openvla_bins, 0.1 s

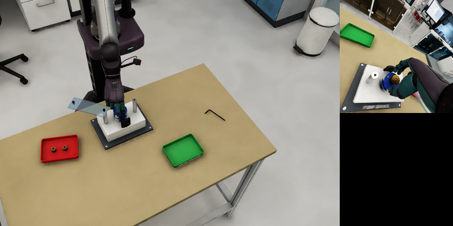R -207 -25 1398, -5 60 80, 16 80 -58, 46, tips 15 16 125, 24 77 125, 7 78 125, -10 41 66, -22 40 59. Base. Camera 1255, 5 -60 -80

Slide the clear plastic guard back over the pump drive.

128 128 128 128 128 128 122 128 128 128 128 128 128 128 128 128 128 128 128 128 128 128 128 128 128
